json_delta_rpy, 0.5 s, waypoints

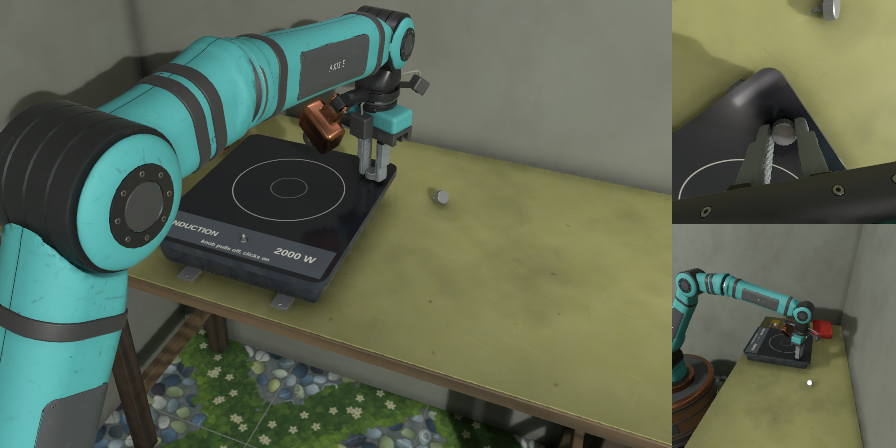R 868 234 77, 0 0 -100, 3 -100 0, 23. Base. Camera 175 -365 639, 57 56 -59, 71 -70 1

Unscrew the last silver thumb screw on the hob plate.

{"arm": {"position": {"x": 0.4, "y": -0.1, "z": 0.2}, "rotation": {"roll": -0.1, "pitch": 0.0, "yaw": 1.1}, "grip": 0.35}, "base": {"forward": 0.3, "left": 0.0, "turn_left": 0.0}}
